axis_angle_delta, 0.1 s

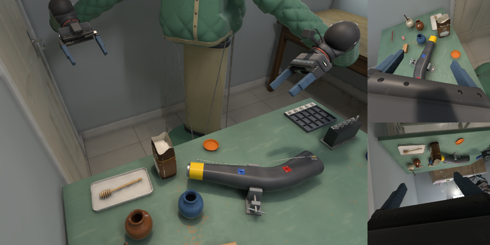R 592 -201 338, 37 71 -60, -88 47 0, 110. L 533 469 325, 60 -55 -58, -80 -45 -40, 110. Camera 1201 446 719, -69 -31 -65, -40 92 -2

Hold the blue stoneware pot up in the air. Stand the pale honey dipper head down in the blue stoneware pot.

right position: 1.7 1.9 -1.6; rotation: -0.11 0.42 -0.90 7.2; gripper: 9.8
left position: 1.9 -0.6 -1.1; rotation: -0.28 0.66 -0.69 2.2
